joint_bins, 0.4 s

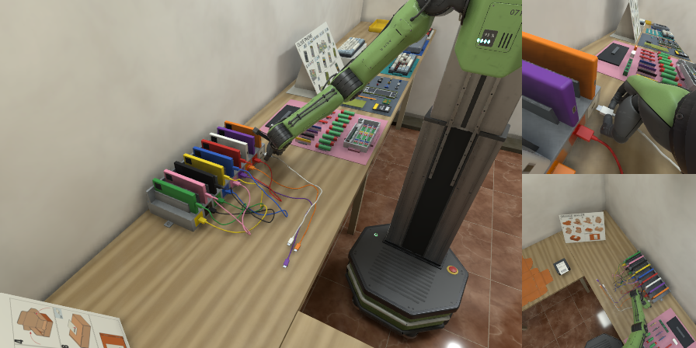R joints 13 34 52 -94 160, 316 -573 20, 9 -37 -92, -98 -19 -2, 5, tips 18 33 106, 18 59 108, 7 45 63, -10 43 56. Torso joints 838. Base. Camera 1173 46 789, -62 -47 -63, -59 80 -2

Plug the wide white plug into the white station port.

129 129 125 131 126 0 128 128 128 128 128 128 128 128 128 128 128 128 128 128 128 128
